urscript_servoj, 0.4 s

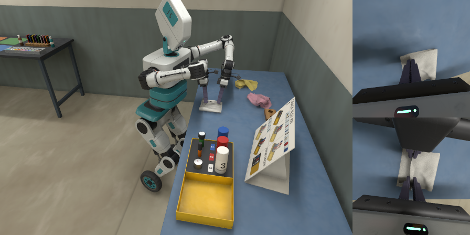R joints 108 -12 -98 105 -84 87 -86, 295 81 30, 22 -14 -97, 33 -92 20, 10. L joints 110 45 -111 118 -70 67 85, 376 118 30, -7 -24 -97, 33 -92 21, 3. Torso joints 279. Base. Camera 886 -1249 888, -44 70 -57, 85 53 -1
servoj([1.8847, -0.2047, -1.7055, 1.8248, -1.4620, 1.5228, -1.5073]) # right
rq_move(234) # right
servoj([1.9280, 0.7912, -1.9336, 2.0538, -1.2242, 1.1671, 1.4792]) # left
rq_move(249) # left
set_torso([0.279])
set_base([0.000, 0.000, 0.0000])

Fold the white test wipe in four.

servoj([1.8797, -0.2363, -1.7057, 1.7952, -1.4601, 1.5252, -1.5058]) # right
rq_move(244) # right
servoj([1.9246, 0.8077, -1.9390, 2.0633, -1.2322, 1.1654, 1.4735]) # left
rq_move(250) # left
